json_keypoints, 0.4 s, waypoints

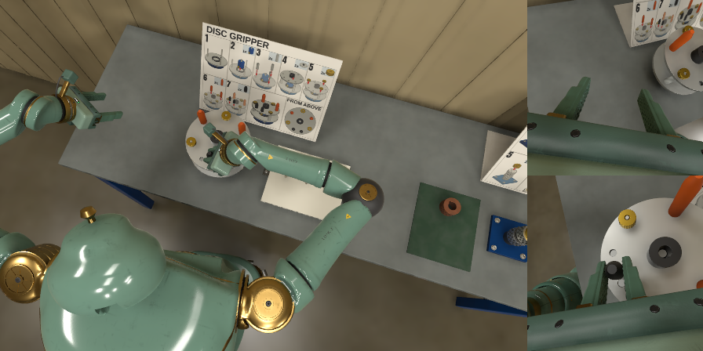R 425 -32 1029, 14 57 -81, 97 -25 -1, 20. L 506 252 1108, 50 -41 -76, -63 -78 0, 66. Base. Camera 106 -219 2007, 28 3 -96, 13 -99 1
{"right": {"points": [408.0, -100.5, 1126.6, 405.2, -27.3, 1029.4, 444.4, -37.6, 1029.0]}, "left": {"points": [445.1, 300.5, 1200.0, 478.6, 218.7, 1108.3, 532.6, 285.1, 1108.7]}, "base": [0.0, 0.0, 0.000]}

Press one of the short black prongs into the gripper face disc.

{"right": {"points": [406.3, -94.2, 1125.5, 407.1, -21.8, 1028.5, 437.8, -29.6, 1028.1]}, "left": {"points": [445.0, 300.0, 1200.2, 478.5, 218.2, 1108.5, 532.5, 284.6, 1108.9]}, "base": [0.0, 0.1, 0.000]}
